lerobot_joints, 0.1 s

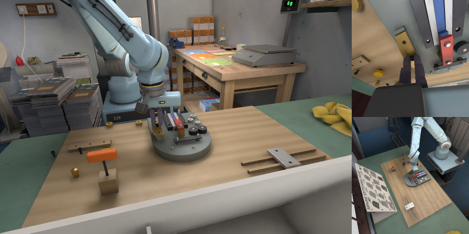R joints 27 40 54 117 -60 54 -128, 495 95 78, 0 1 -100, 21 98 1, 8. Torso joints 505. Camera 1021 46 349, -88 19 -44, 23 97 -4
{"j1.pos": 26.5, "j2.pos": 40.2, "j3.pos": 53.6, "j4.pos": 116.6, "j5.pos": -59.7, "j6.pos": 54.2, "j7.pos": -128.0, "grip.pos": 11, "t1.pos": 505.5}

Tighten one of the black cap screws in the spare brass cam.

{"j1.pos": 26.3, "j2.pos": 39.8, "j3.pos": 53.0, "j4.pos": 116.8, "j5.pos": -59.0, "j6.pos": 53.7, "j7.pos": -124.9, "grip.pos": 0, "t1.pos": 505.5}
